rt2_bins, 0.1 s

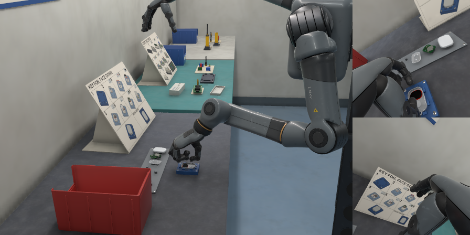R 604 46 1255, 0 0 -100, 100 0 0, 96, tips 17 -13 122, 29 106 124, 6 107 125, -18 107 121. L 427 230 835, 0 -10 -99, -91 -42 4, 13, tips 17 -26 108, 26 -67 109, 6 -44 74, -13 -40 66. Camera -67 1370 1446, 39 -85 -34, -91 -41 -2

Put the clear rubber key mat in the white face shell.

0 128 128 128 128 128 128 0 128 128 128 128 128 128 128 128 128 128 128 128 143 129 128 128 126 123 185 128 130 128 128 128 128 128 128 128 128 128 128
